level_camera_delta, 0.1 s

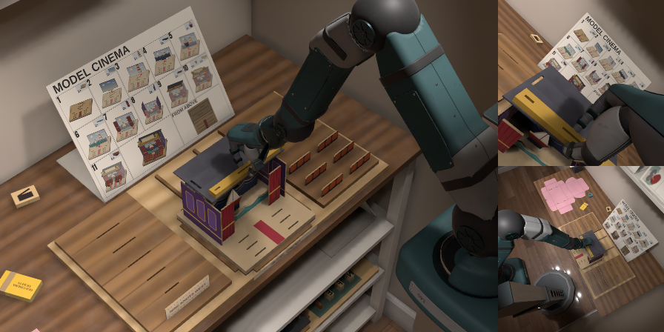R -14 1196 1130, -3 100 5, -69 -5 72, 10, tips 15 24 124, 17 54 125, 6 44 63. Base. Camera 1380, 0 73 69, 100 0 0

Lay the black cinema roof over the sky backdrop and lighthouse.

R509509491499501500490t501511498i502490496m500501500 B500500500
